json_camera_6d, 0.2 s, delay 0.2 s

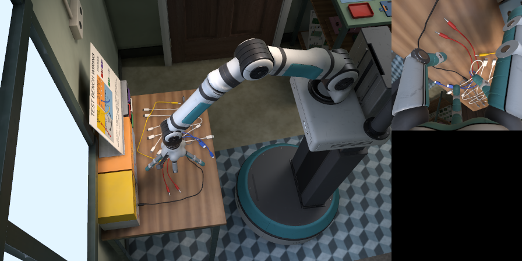R -87 121 1597, 0 49 87, -9 -87 49, 74, tips 0 -45 146, 113 -37 129, 27 36 147, -27 36 147, -113 -37 129. Base. Camera 2360, 0 -50 -87
{"arm": {"position": [-0.087, 0.121, 1.597], "rotation": [-0.996, 0.081, -0.044, -0.092, -0.868, 0.488], "gripper": 0.074, "thumb": [0.000, -0.045, 0.146], "index": [0.113, -0.037, 0.129], "middle": [0.027, 0.036, 0.147], "ring": [-0.027, 0.036, 0.147], "little": [-0.113, -0.037, 0.129]}, "base": [0.000, 0.000, 0.000]}

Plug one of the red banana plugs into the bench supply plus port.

{"arm": {"position": [-0.089, 0.124, 1.597], "rotation": [-0.992, 0.112, -0.059, -0.127, -0.862, 0.492], "gripper": 0.072, "thumb": [0.000, -0.043, 0.146], "index": [0.113, -0.036, 0.129], "middle": [0.025, 0.035, 0.146], "ring": [-0.026, 0.035, 0.146], "little": [-0.112, -0.037, 0.130]}, "base": [0.000, 0.000, 0.000]}
